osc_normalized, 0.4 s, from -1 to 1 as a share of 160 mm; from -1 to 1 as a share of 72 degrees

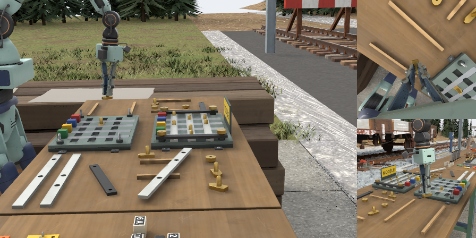R 409 89 100, -11 0 -99, 80 -59 -9, 11. Base. Camera 675 -1828 439, 1 97 -24, 100 -1 -2

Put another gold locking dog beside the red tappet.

[-0.200, -0.642, -0.005, -0.012, 0.047, 0.339, 1.00, 0.000, 0.000, 0.000]
